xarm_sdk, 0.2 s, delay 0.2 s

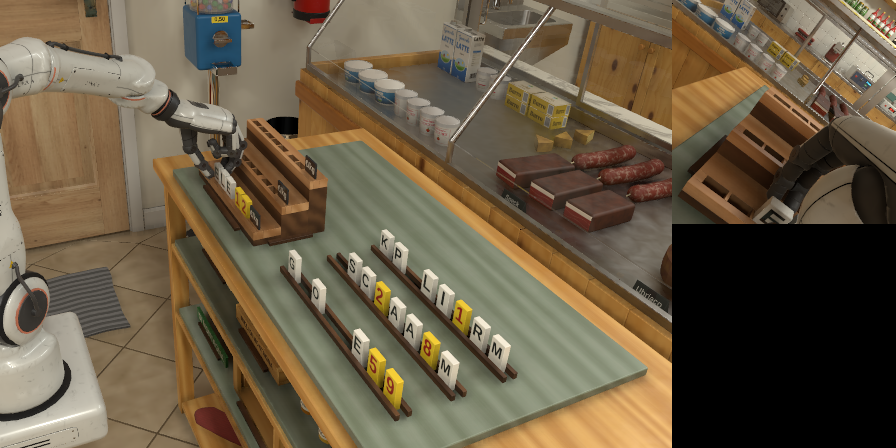R 531 323 86, 20 0 -98, 98 6 20, 19, tips 21 45 177, 33 86 178, 9 86 177, -14 57 91, -30 55 80. Base. Camera 86 -1033 784, 42 75 -51, 89 -45 6
arm.set_servo_cartesian([531.1, 322.6, 85.5, 168.4, 0.4, 93.5])
arm.set_gripper_position(121)
arm.move_thumb(21.3, 45.3, 177.0)
arm.move_index(33.5, 86.4, 177.8)
arm.move_middle(9.1, 85.5, 177.3)
arm.move_ring(-14.1, 57.3, 90.7)
arm.move_little(-30.3, 55.1, 79.9)
base.move(0.0, 0.0, 0.0)

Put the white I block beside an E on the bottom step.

arm.set_servo_cartesian([531.2, 315.1, 119.3, 168.4, 0.4, 93.5])
arm.set_gripper_position(161)
arm.move_thumb(21.3, 43.3, 176.9)
arm.move_index(33.5, 89.4, 178.3)
arm.move_middle(9.1, 91.1, 178.3)
arm.move_ring(-14.2, 57.1, 92.8)
arm.move_little(-29.4, 55.4, 83.8)
